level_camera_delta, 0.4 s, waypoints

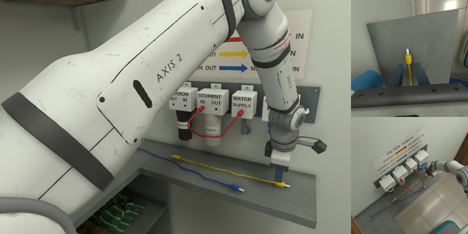R 301 429 577, 11 97 21, -49 24 -84, 28. Camera 483, -2 35 94, 100 6 0

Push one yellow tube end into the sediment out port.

R507538509503502497495
